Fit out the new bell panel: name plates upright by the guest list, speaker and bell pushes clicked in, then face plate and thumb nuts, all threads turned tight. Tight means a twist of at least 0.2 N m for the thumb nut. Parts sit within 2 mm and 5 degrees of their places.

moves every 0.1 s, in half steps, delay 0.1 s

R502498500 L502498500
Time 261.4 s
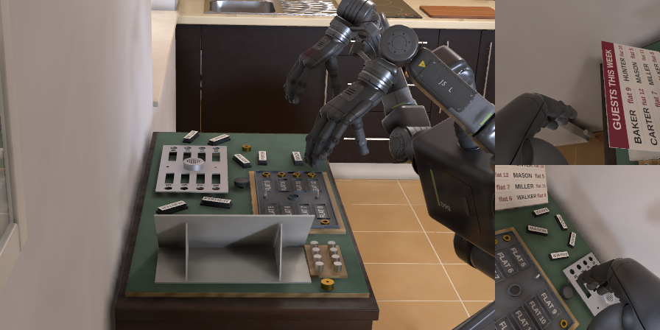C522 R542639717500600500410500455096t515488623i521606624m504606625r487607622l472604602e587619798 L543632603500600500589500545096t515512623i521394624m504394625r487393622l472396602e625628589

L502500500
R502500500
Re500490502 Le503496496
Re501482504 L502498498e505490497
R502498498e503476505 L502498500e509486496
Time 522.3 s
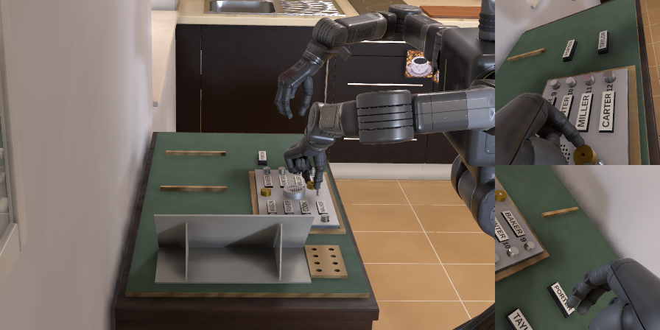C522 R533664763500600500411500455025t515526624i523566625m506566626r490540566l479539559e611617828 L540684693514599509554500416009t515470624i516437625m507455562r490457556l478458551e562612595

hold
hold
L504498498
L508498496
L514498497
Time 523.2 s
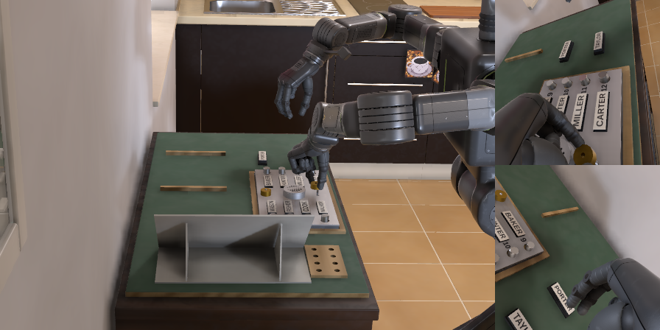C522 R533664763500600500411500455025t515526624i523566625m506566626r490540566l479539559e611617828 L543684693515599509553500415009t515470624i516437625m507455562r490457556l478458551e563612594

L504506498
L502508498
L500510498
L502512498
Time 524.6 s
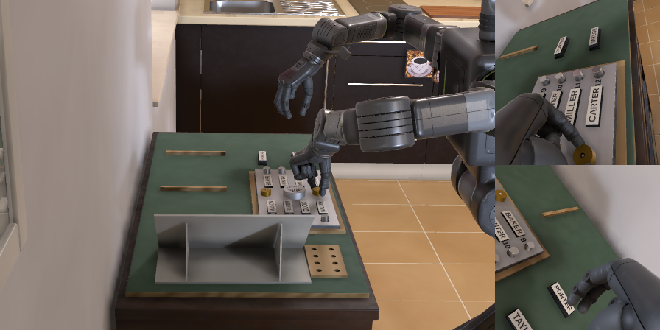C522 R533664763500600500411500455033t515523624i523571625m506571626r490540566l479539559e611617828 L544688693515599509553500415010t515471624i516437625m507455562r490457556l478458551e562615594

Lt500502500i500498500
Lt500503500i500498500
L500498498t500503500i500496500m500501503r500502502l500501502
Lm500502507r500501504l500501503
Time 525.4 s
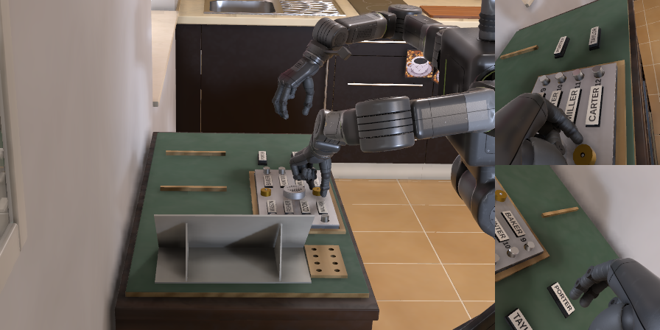C522 R533664763500600500411500455047t515516624i524578625m506577626r490540566l479539559e611617828 L544688693515598509553500415017t515475625i515431626m507457571r490459563l479461556e562615594

R502498492500498500500 Lm499500502r500500502
R505500474500490500500 Ll500500502
R511502447500476500500 L502496498r500500502
R517506411500456500500 L502492498r500501501
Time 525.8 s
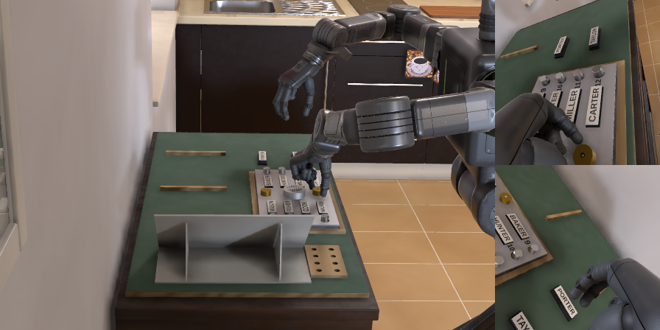C522 R534664760500600500413500451047t515516624i524578625m506577626r490540566l479539559e610617828 L544688693515599509553500415017t515476625i516431626m506457574r490459565l478461559e562615594

R521510383500442500500e423498474 L500482498500498502500r500501501
R526512365500434500500e404494461 L500468498
R526512359498432500500e395496448 L501450486500494502500e511466487
R528512357498430500500e388502434 L500430462498486502500e528452468
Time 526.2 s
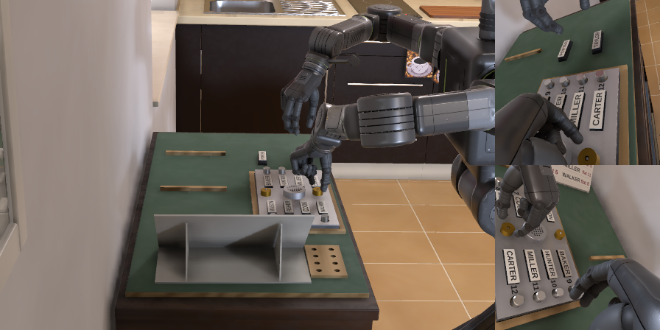C522 R537667737500600500438500421047t515516624i524578625m506577626r490540566l479539559e596616823 L544684693514599509554500416017t515476625i516431626m506457574r490460566l478461559e563613594

R526512355498430502500e386506420 L500418430496478504500e551448441
R528514357500430502500 L498434396496474506500e575464418
R528524363500432500500 L499460372496472506500e593482409
R525544377500434500500 L498478360494470506500
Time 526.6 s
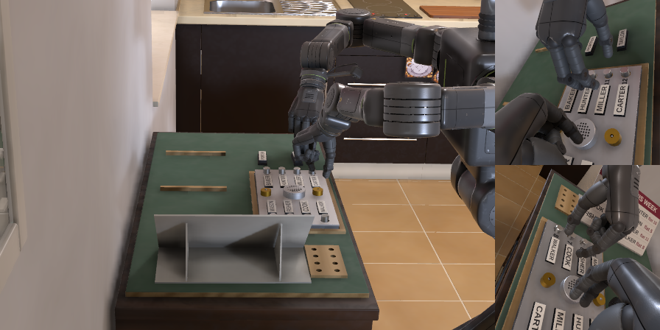C522 R541670710500600500482500402047t515516624i524578625m506577626r490540566l479539559e573617808 L543671678509599509566500425017t515476625i516431626m506457574r490460566l478461559e572604583

R519558403498442500500 L498482360494472506500
R513558443498456500500 L496484360492472504500
R505544478498472500500 L496482364492472504500
R502526498 L498482364492472504500
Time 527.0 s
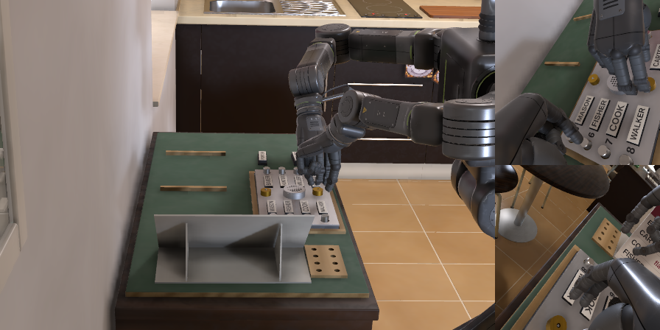C522 R544681692500600500518500402047t515516624i524578625m506577626r490540566l479539559e559624790 L541668649504600506579500439017t515476625i516431626m506457574r490460566l478461559e593606566

R502514502 L497484368492472504500
R502504504500500502500 L495484372492474504500
L496486388492478502500
R500498502 L497490418494484502500
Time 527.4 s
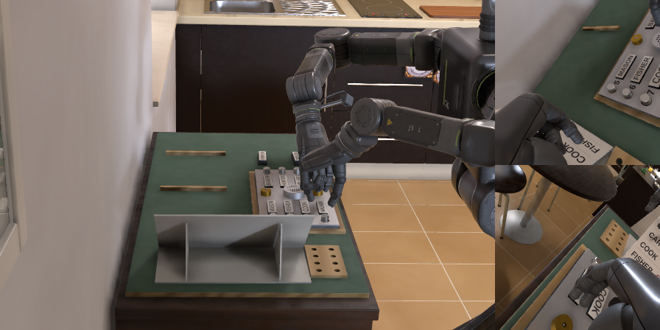C522 R544684692500600500521500402047t515516624i524578625m506577626r490540566l479539559e559627789 L539665626501600503588500453017t515476625i516431626m506457574r490460566l478461559e615611557

L499494452496488502500
L499496480
hold
hold
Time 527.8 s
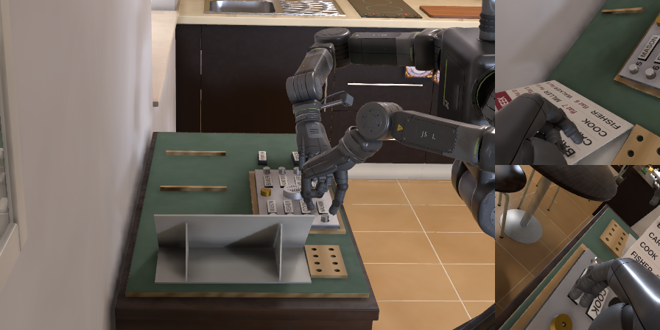C522 R544684692500600500521500402047t515516624i524578625m506577626r490540566l479539559e559627789 L539664614500600500592500461017t515476625i516431626m506457574r490460566l478461559e622614555

hold
R502498502
hold
L500496506
R504496504
hold
L502498504
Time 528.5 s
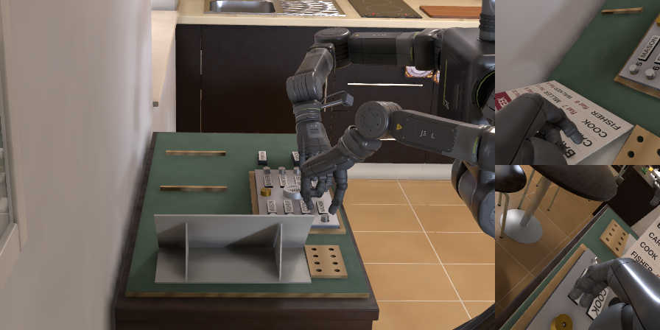C522 R544683692500600500521500402047t515516624i524578625m506577626r490540566l479539559e559627789 L538664614500600500592500461017t515476625i516431626m506457574r490460566l478461559e622614555

hold
hold
R500514502t500503500i500498500m500497500
R500528504t500506500i500495500m500494500
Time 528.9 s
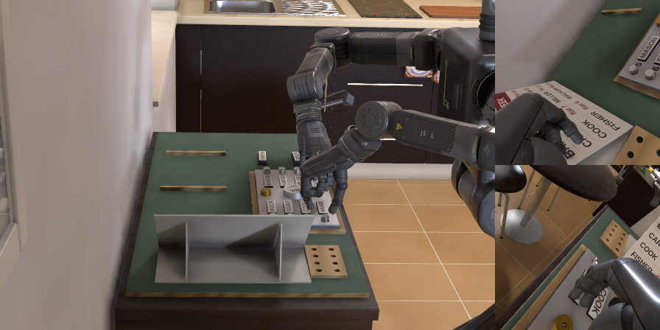C522 R544683692500600500521500402047t515516624i524578625m506577626r490540566l479539559e559627789 L538664614500600500592500461017t515476625i516431626m506457574r490460566l478461559e622614555

R502530504
R502518504t500504500i500495500m500494500
R502508502t500504500i500496500m500494500
Ri500496500m500494500
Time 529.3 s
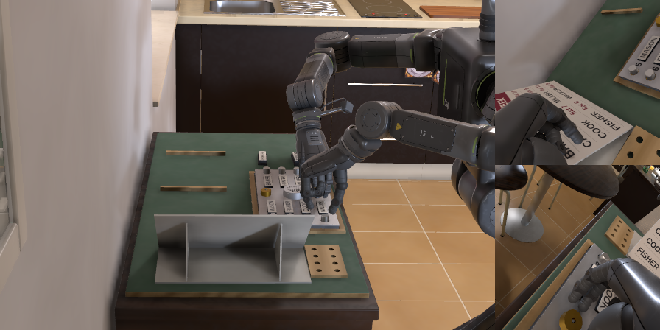C522 R544688693500600500521500402035t515522624i523572625m506570626r490540566l479539559e559630789 L538664614500600500592500461017t515476625i516431626m506457574r490460566l478461559e622614555

Rt500504500i500496500m500494499
Rt500504500i500496500m501494499
Rt500504500i500496500m501495500
Rt500504500i500496500m500496500
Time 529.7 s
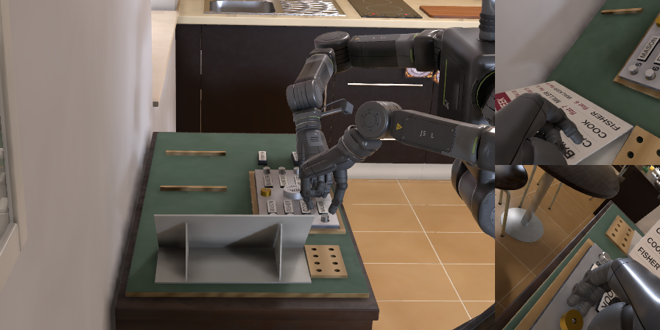C522 R544689693500600500521500402024t515526624i523567625m506563625r490540566l479539559e559630789 L538664614500600500592500461017t515476625i516431626m506457574r490460566l478461559e622614555

Rt500499500i500496500m500498500
Ri500496500m500501500
Ri500496500
Ri500495500
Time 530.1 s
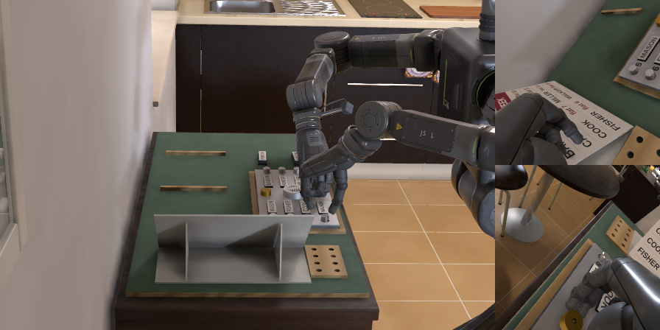C522 R544688693500600500521500402022t515526624i524562625m507562626r490540566l479539559e559630789 L538664614500600500592500461017t515476625i516431626m506457574r490460566l478461559e622614555

Ri500495500
Rt500504499i500499499m500498499
Rt500509498i499498498m499496498r500500498l500500498
Rt500508499i499499499
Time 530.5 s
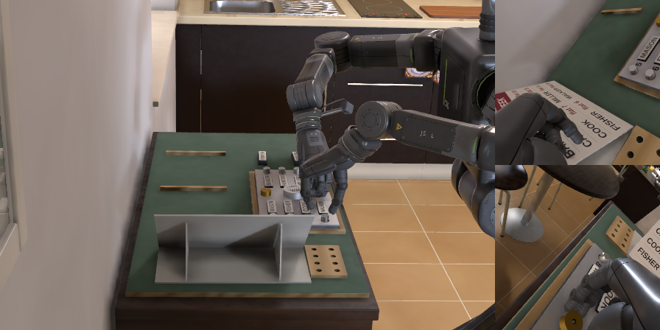C522 R545688693500600500521500402020t515526624i524561625m507562625r490540566l479539559e559630789 L539664614500600500592500461017t515476625i516431626m506457574r490460566l478461559e622614555

Rt500505500i499500500m500499500r500500499l500500499
R502498496t500502500i500502500m500502500r500500501l500500501
R505498486t500501500i500503500m500503500r500500502
R511498485m500503500e491494485
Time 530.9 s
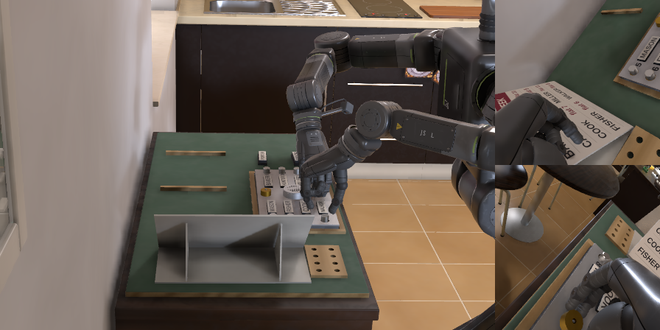C522 R545688692500600500521500402021t515526625i523562625m506562625r490540565l478539559e559630789 L538664614500600500592500461017t515476625i516431626m506457574r490460566l478461559e622614555

R523498491t500505499
R528500504t500508499
R525498519t501510498
R510498529t501510498
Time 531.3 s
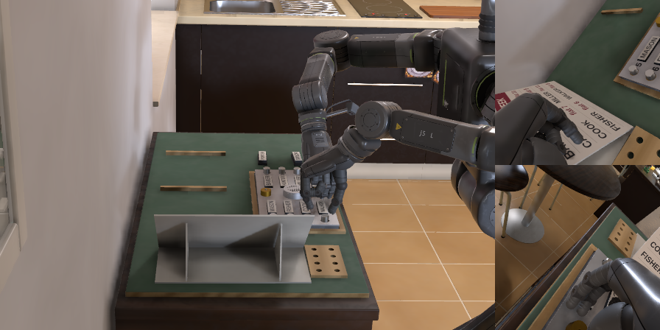C522 R548689692500600500521500402025t515525625i523565625m506565625r490540566l478539559e559629789 L538664614500600500592500461017t515476625i516431626m506457574r490460566l478461559e622614555

R492498532t500505499
R473500521t500499500
R452500505t500497501
R447500489500500500500t500497501m499494499
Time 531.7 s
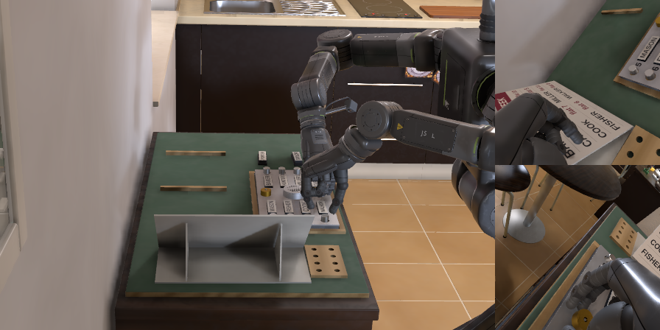C522 R547688696500600500521500402022t515531624i523565625m507572627r490540566l478539559e561629792 L539664614500600500592500461017t515476625i516431626m506457574r490460566l478461559e622614555

R457500480i500499500m499490498
R479500475i499494499m500493498
R505498474i499493499m500499500e487492477
R531498482i500498499
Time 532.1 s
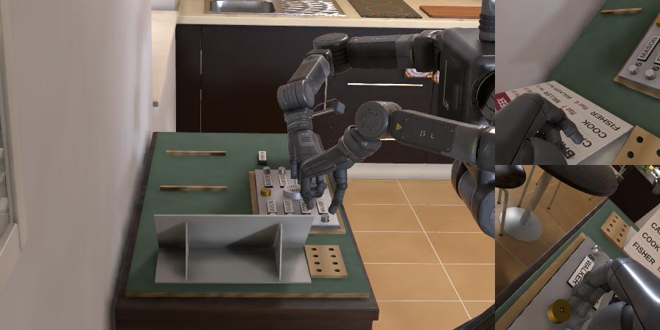C522 R540689692501600500521500402020t515529624i524565626m506563625r490540566l478539559e558631787 L538664614500600500592500461017t515476625i516431626m506457574r490460566l478461559e622614555

R550496499m500502501
R553498515i500501500
R544500529t508504500m500501500
R522498529t509509499
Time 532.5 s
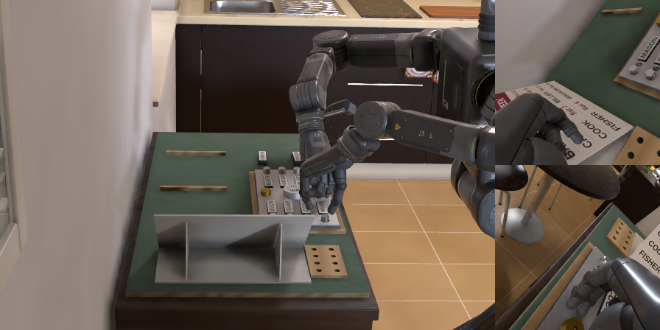C522 R547688692500600500521500402027t511522625i524564625m506564626r490540566l478539559e559629788 L538664615500600500592500461017t515476625i516431626m506457574r490460566l478461559e622614555

R496498530
R471498520t500501500
R450500505
R444500491m499495498
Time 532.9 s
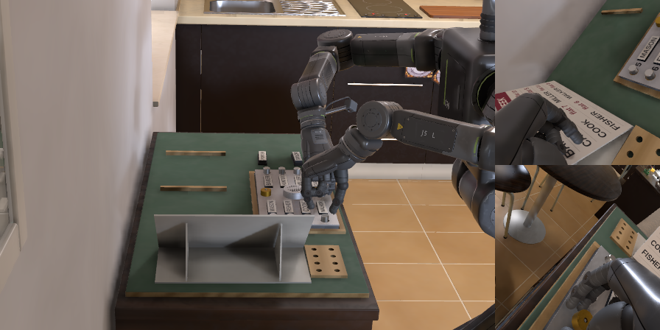C522 R547688696500600499521499402024t516530624i523564625m507572627r490540566l478539559e561629792 L539664614500600500592500461017t515476625i516431626m506457574r490460566l478461559e622614555

R457502480m499491497e482498469
R479500475t499500500i499494499m500494498e483494473
R505498474i499493499m500499500
R531498484i500498500m500501501
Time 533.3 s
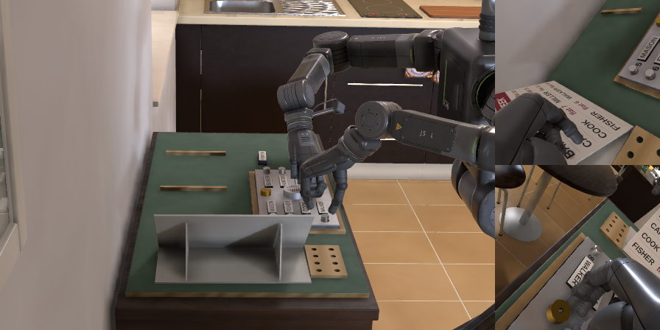C522 R540689691500600500521500402020t515529625i524565625m506563624r490540566l478539559e558630787 L538664614500600500592500461017t515476625i516431626m506457574r490460566l478461559e622614555

R550498499
R553498515i500501500
R545498527t508504500
R522498529t510509499
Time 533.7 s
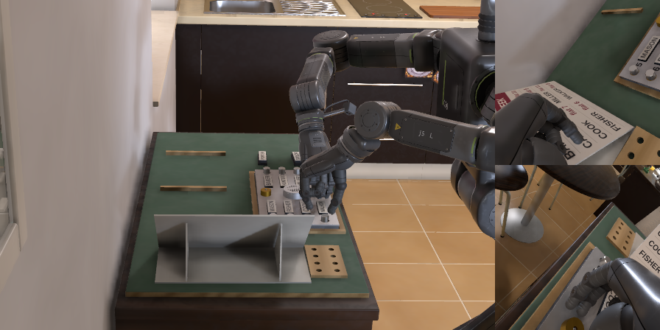C522 R547689692500600500521500402027t510522625i524564625m506564625r490540566l478539559e558629788 L538664615500600500592500461017t515476625i516431626m506457574r490460566l478461559e622614555

R494498530
R471500520t500501500
R452500505e493498488
R444500491t498499500
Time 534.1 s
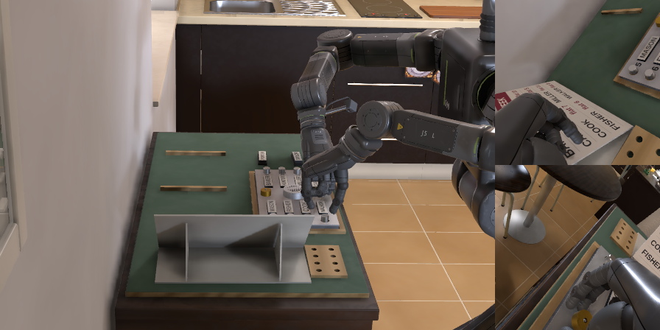C522 R547688696500600499521499402023t516530624i524564625m507571627r490540566l478539559e561629792 L539664614500600500592500461017t515476625i516431626m506457574r490460566l478461559e622614555

R457500480m499491497
R479500475m500494498
R507500476i499494499m500499500
R531498484
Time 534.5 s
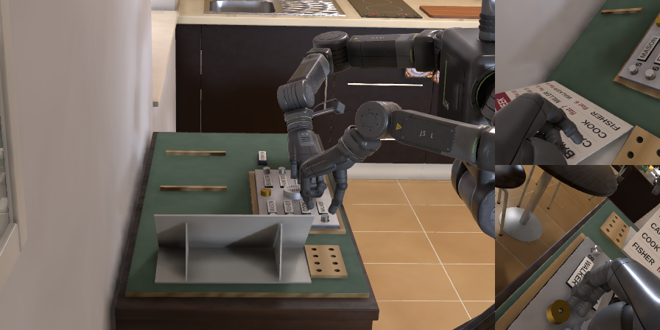C522 R540689691500600500521500402020t515529624i524565625m506563625r490540566l478539559e558629787 L538664614500600500592500461017t515476625i516431626m506457574r490460566l478461559e622614555

R550498499i500499500
R553498515i500501500m500501500
R545498527t507504500
R522498529t509509500e515492527
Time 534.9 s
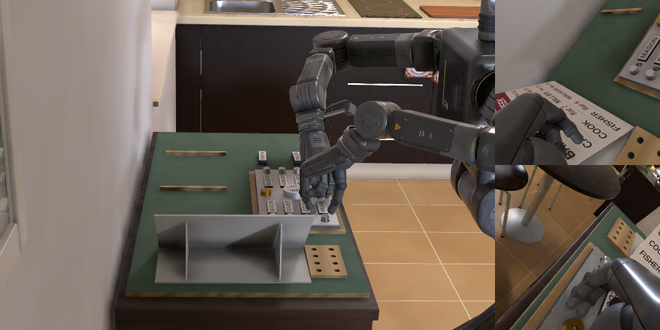C522 R547689692500600500521500402027t511523625i524564625m506564625r490540566l478539559e559629788 L538664614500600500592500461017t515476625i516431626m506457574r490460566l478461559e622614555

R494498530
R471498520t500501500
R450498505
R446500497
